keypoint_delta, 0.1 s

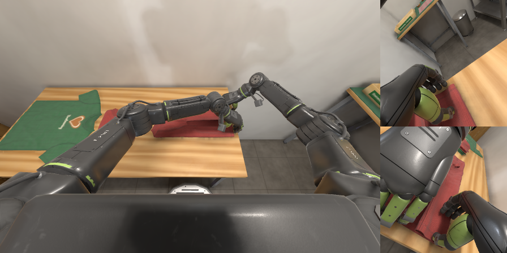R 196 564 443, -1 100 -1, -100 -1 0, 43, tips 15 18 124, 21 76 126, 4 76 125, -12 77 122, -28 79 109. L 202 562 325, 0 100 1, -100 0 1, 44, tips 15 -17 124, 21 -76 125, 4 -76 125, -13 -77 122, -28 -79 109. Base. Head 0 58. Camera 596, 0 85 53, 100 0 0

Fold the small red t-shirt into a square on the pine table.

R499506500496501500505501500t500500500i500500500m500500500r500500500l500500500 L496507499505501500496501500t500500499i500500500m500500500r500500500l500500500 B500500500
